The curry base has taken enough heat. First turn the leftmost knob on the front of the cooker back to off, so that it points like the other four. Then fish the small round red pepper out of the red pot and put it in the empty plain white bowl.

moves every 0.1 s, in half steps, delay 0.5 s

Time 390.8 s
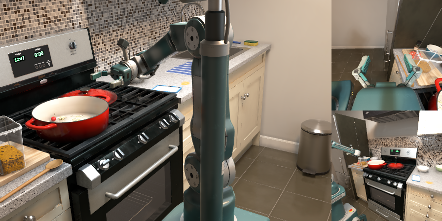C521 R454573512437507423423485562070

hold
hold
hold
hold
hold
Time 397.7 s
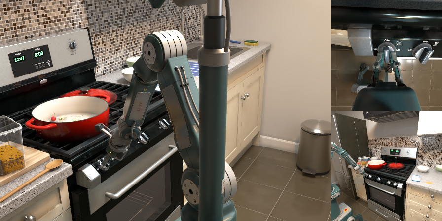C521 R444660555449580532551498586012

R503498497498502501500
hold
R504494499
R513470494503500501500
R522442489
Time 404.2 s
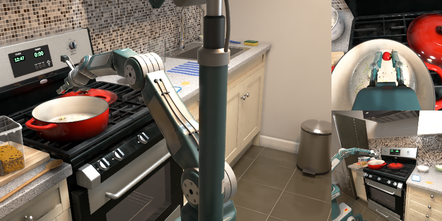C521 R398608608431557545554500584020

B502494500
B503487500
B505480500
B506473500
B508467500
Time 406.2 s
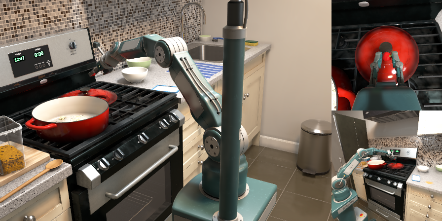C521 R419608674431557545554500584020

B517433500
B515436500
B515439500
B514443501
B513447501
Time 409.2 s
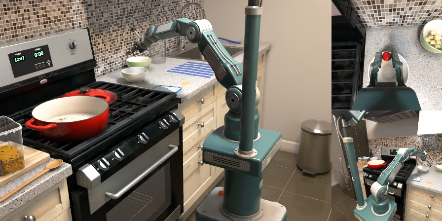C521 R450608772430557544554500584020

R511566494482498472500
R509570495479498469500
R508572498481500468500
R502574499485500473500
R500572500489500480500
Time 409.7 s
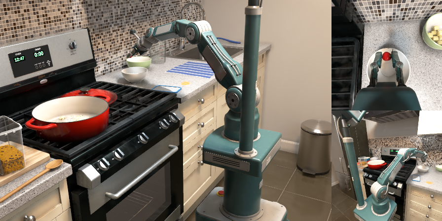C521 R451614772434563542554500584020

R498558501494500489500
R496540501
R498518501
hold
hold
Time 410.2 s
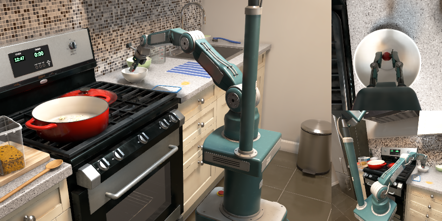C521 R452636772455585528553500585020

hold
hold
hold
hold
R502496499
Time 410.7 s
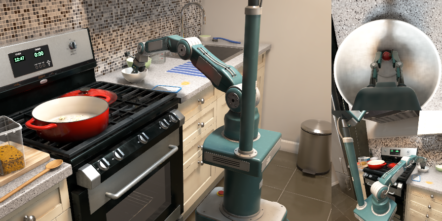C521 R451644772458587527553500585020

hold
hold
hold
hold
hold
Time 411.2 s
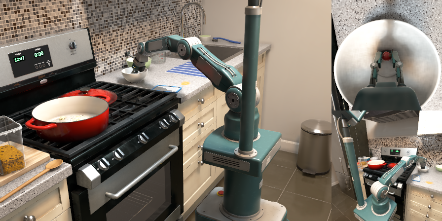C521 R451644772458587527553500585020

hold
R501496497500500500512
hold
hold
hold
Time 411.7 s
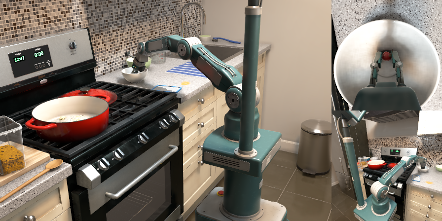C521 R451644772458587527553500585020

R504488499
R509470495
R514450491501500502500
R519432487501500504500
R523426486505500509528
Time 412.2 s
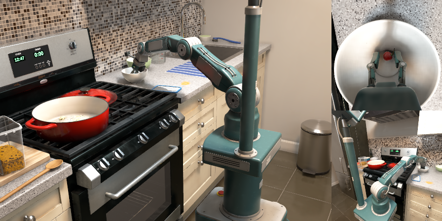C521 R451644772458587527553500585032

R523430486510500518500
R521438487515500527500
R519446487516500529500
R519450487518502528500
R519452487517502526500
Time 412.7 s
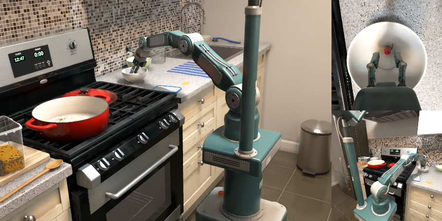C521 R454635771457586527553500585032

R523450488514500523500
R523450488510500518500
R520460489506500511500
R510478492504500505500
hold
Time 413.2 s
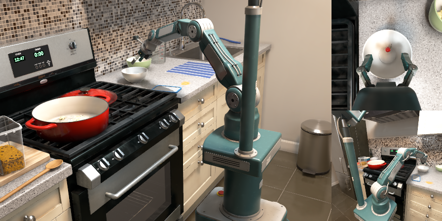C521 R459619767439570538553500585060

R501498497500500500500
hold
hold
hold
hold
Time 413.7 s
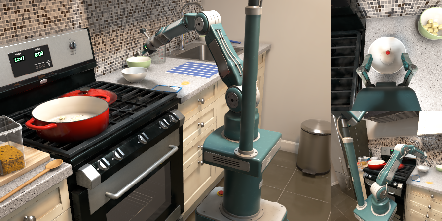C521 R463609765431557544554500584060

hold
hold
R502496499
hold
hold
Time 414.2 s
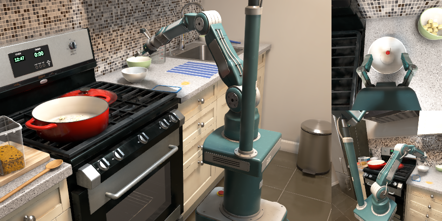C521 R463609765431557544554500584060

hold
hold
hold
hold
hold
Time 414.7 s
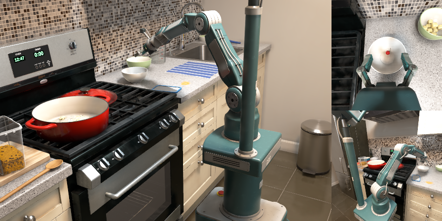C521 R463609765431557544554500584060

hold
hold
hold
hold
hold
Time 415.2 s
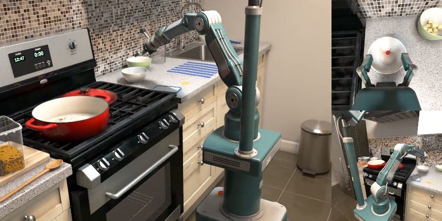C521 R463609765431557544554500584060

hold
hold
hold
hold
hold
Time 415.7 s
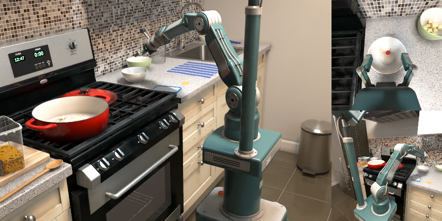C521 R463609765431557544554500584060

hold
hold
hold
hold
hold
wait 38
done
